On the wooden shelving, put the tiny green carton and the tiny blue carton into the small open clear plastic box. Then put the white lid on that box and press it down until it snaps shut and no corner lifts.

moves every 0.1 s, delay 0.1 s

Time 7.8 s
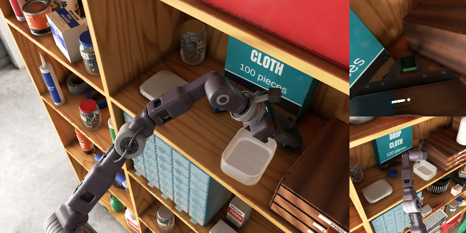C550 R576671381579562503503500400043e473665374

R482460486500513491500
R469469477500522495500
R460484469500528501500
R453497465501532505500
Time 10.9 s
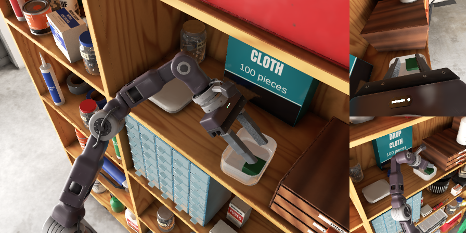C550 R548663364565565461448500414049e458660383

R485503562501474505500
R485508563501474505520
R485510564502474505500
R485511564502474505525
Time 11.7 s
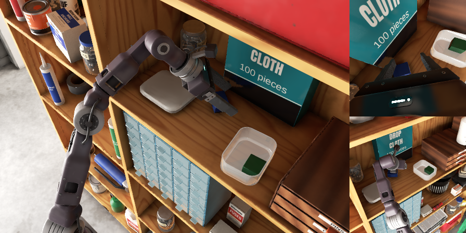C550 R536667410567574506511499401081e447657385

R496503516501493502500
hold
hold
hold
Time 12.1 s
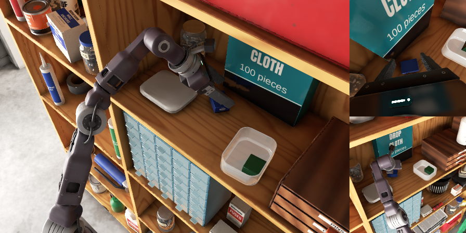C550 R535668416565575513519500402081e448657386

hold
hold
R500507500
R500513500500500501500
R500516500500500502500
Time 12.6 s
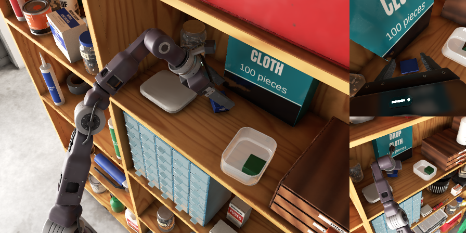C550 R535670415565575513519500402081e448657386

R500514500e495501505
R500509500499500501500e497502505
hold
hold
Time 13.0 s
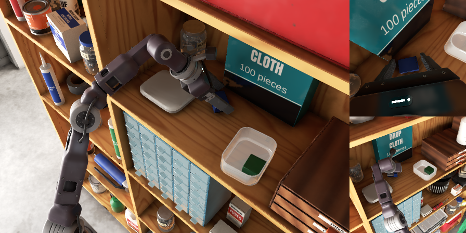C550 R535675415563576512519500402081e445657387

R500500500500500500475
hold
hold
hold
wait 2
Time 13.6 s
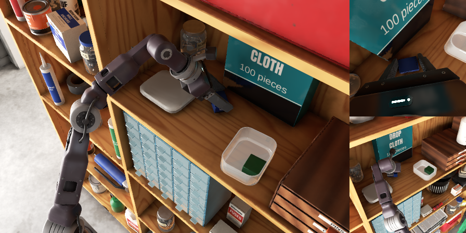C550 R535675415563577512519500402059e445657387

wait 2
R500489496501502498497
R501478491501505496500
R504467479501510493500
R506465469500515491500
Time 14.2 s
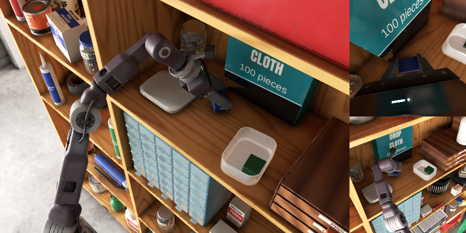C550 R535671414565575511517500401059e445657386

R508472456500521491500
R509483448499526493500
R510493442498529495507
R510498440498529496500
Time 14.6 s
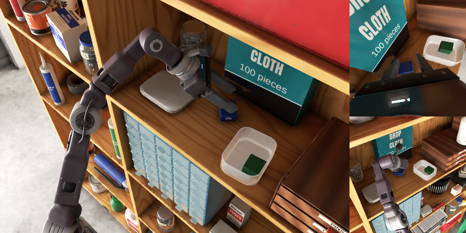C550 R538660399573568494492500400056e446656386

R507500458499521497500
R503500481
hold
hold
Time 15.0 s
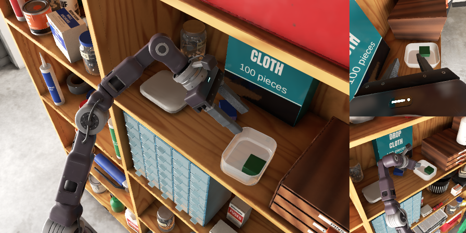C550 R541660383571565473464500407057e449658387

R500501502500499500507
R500505513501494502500
R500510527501488504512
R499516543501482506500
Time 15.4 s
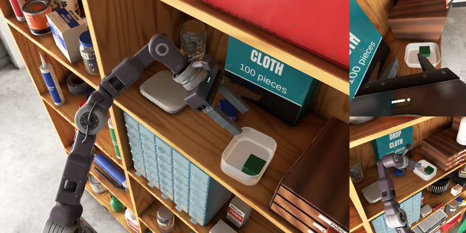C550 R541660384571565474467500406064e449658387

R499519552501478507506
R498518547502480507500
R499513534502485505500
R499507519501491503500
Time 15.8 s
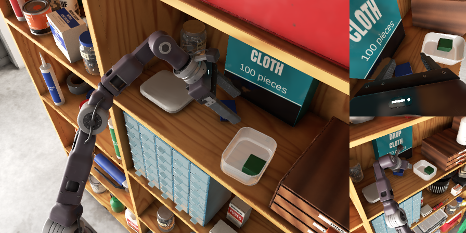C550 R540667401570571493491499400082e450659387

R500503508
hold
hold
hold
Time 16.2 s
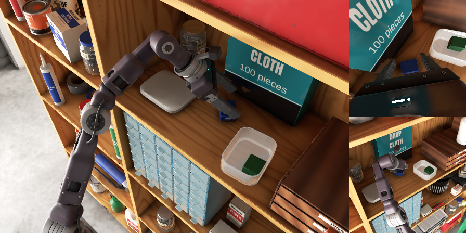C550 R540669406568573499499500400082e451659387

R500506500500500502500
R500513501500500503500
R500517501500500504500
R500514501501501503500
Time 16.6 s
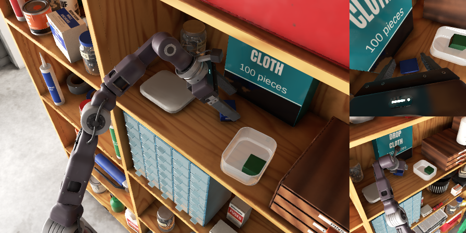C550 R540672406566575499499500400082e451659387

R500508500
R500504500500500501500
hold
R500500500500500501474
